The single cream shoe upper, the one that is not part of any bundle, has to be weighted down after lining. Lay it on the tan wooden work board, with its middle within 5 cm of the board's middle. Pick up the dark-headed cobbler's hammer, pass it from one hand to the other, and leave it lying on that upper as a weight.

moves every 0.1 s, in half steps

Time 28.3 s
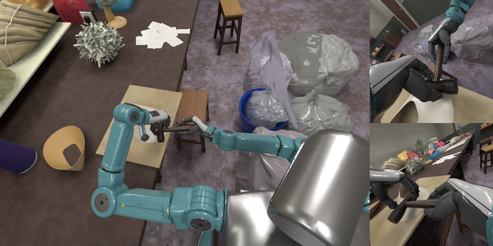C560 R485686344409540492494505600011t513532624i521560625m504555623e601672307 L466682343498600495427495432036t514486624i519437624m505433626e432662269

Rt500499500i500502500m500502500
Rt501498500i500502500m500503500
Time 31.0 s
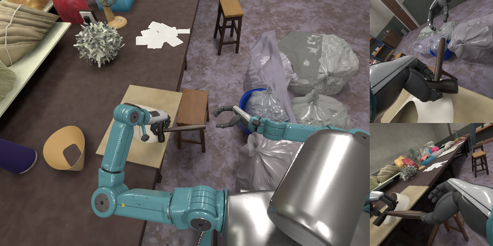C560 R527676349409540493494505600044t515517624i521576625m504576625e642665311 L466682343498600495427495432036t514485624i519436625m505433625e432662269

hold
hold
R531494497500506497500e526490494 L493480504502480499500
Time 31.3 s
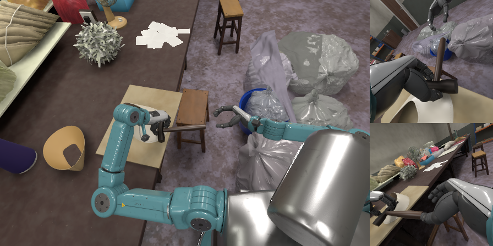C560 R527676349409540493494505600044t515517624i521576625m504576625e642665311 L466682343498600495427495432036t514485624i519436625m505433625e432662269

R563486494502514493500e549484487 L485464507502458499500
R579482491504516492500e560482484 L482456510502450499500
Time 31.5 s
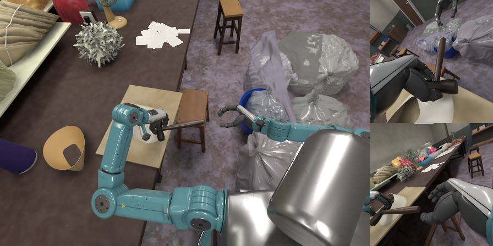C560 R533675349409542497499505600044t515517624i521576625m504576625e647663310 L465679344499600495437496422036t514485624i519436625m505433625e432662268

R576484491501516492500e555484482 L481456511502450499500e497492497
R574484492501516492500e553482479 L482462510504448499500e497492497
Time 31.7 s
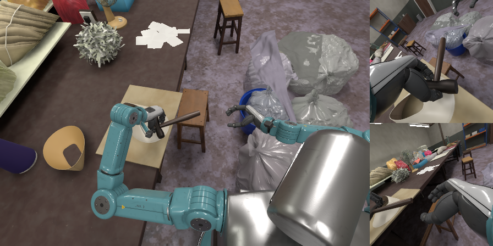C560 R541674348411545503505504600044t515517624i521576625m504576625e653662308 L462675345500600496453496412036t514485624i519436625m505433625e431662268

R573480491502516490500e552480477 L484470509504448499500
R574482492502518490500e550478476 L482478510503450500500
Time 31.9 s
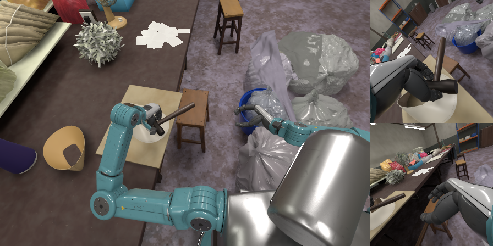C560 R549671347412547509511503599044t515517624i521576625m504576625e659660305 L461672346501600498470498405036t514485624i519436625m505433625e431661267

R576484494501518492500e551478473 L482484510502450499500
R574484492502516493500e549478472 L484484509504450499500
